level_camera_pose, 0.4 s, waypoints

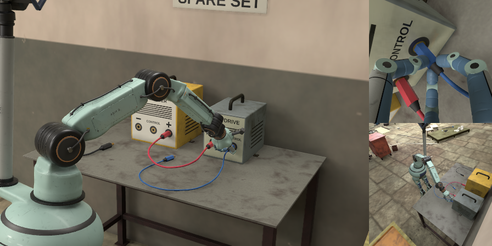R 210 755 1940, 35 66 66, -33 75 -58, 13, tips 0 -11 143, 12 11 144, -12 11 145. Camera 840, 1 32 95, 100 -2 0
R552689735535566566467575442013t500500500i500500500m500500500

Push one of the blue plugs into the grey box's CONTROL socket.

R552690734536566566468575443000t500503498i486488493m515487492
